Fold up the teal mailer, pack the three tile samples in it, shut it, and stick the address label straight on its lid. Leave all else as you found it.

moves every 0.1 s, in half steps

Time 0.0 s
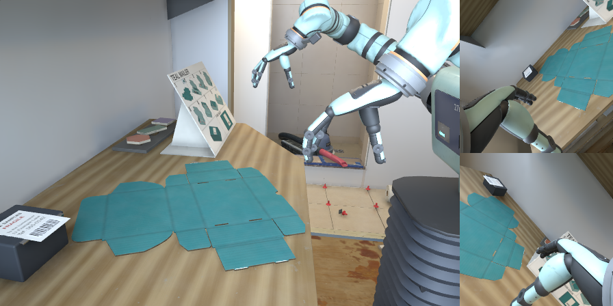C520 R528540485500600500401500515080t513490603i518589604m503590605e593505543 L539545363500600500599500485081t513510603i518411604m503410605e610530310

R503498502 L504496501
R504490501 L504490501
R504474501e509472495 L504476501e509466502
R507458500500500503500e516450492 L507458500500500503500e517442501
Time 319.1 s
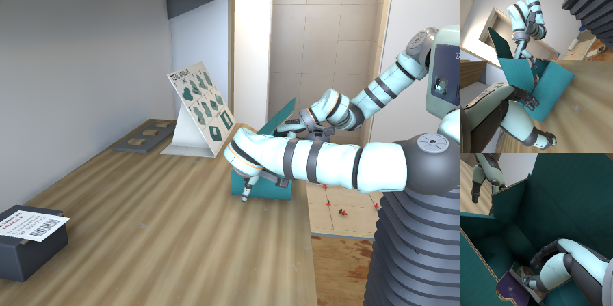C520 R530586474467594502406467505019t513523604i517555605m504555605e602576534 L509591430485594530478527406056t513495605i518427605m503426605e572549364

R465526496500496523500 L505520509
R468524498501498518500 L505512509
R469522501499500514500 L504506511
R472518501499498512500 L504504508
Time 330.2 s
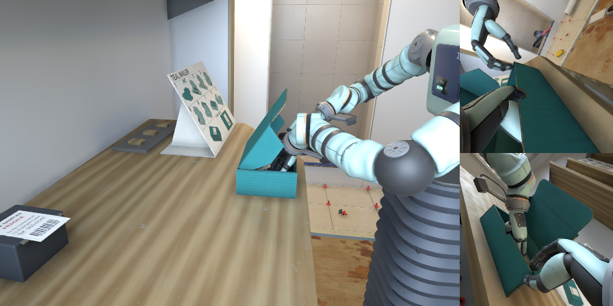C520 R550586496460590484416457466018t513524604i517555605m503555606e626560574 L532601473460592505496504400069t511502604i518420605m503421605e571557379

hold
Rt500496500i500503500m500501500 L500498497t502489501i499510501m500504500
R500506500t500491500i500509500m500508500 L500496497t501497500i500503500m500501500
R500504500t500491500i500509500m500511500 L501492498t500501500i500499500m500499500
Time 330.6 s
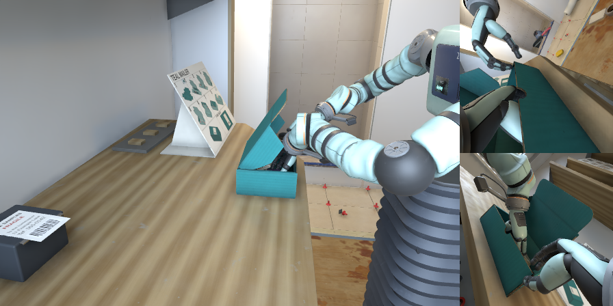C520 R550586496460590484416457466024t512521604i518558605m503556605e626560574 L532601472460592505496504400070t512503604i518420605m503420605e571557379

Rt500493500m500512501 L504488501t499501500i500499500m500499500
R498498499 L511478499500500503500t499502500i500498500m500498500
R501494498m500501500 L515468497501500506500t499502500i500498500m500497500
R504492498 L519462495501500506500t500505500i500495500m500494500
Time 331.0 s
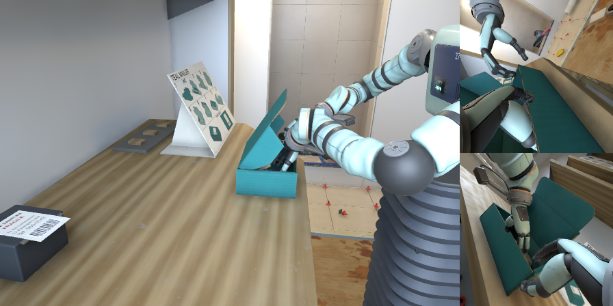C520 R549587496461591484416458467039t512514604i518564605m503567606e626560574 L534597472459591505496504400075t511505604i518417605m504418605e570556377

Rm500498499 L522456491502500507500t501505499i500497500m500494500
R503494500m500498500 L523448487504502508500t501503500i500498500
R503494500m500499500 L525446481504502511500t501500500i500499500
R504492501 L532448469503500512500
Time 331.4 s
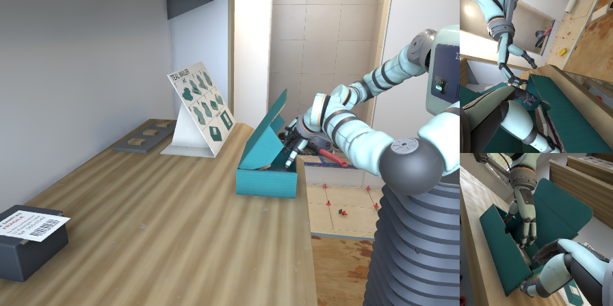C520 R550586496461591484416458467038t512514604i518564605m503565605e626559574 L537587470454588507495505400081t512509603i518413605m503413605e571553372

R506488502 L537454455503500510500
R512480504 L532464439504502505500
R514476508 L524474423
R513472515498500503500 L512480409502502497500
